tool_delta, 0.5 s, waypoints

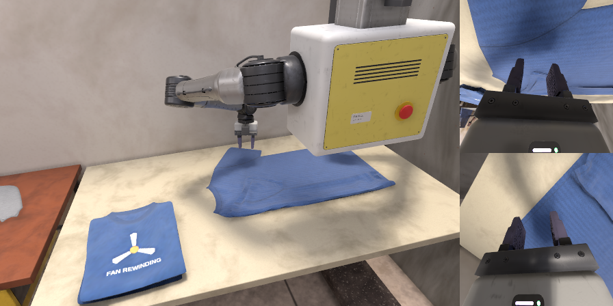R 510 556 1117, 42 89 -18, -39 0 -92, 46. L 37 591 1124, -3 98 -18, 99 0 -12, 43. Base. Camera 688, -3 49 87, 100 6 0

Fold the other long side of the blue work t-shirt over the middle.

R484476496516485463500 L526489497501508505500 B500500500
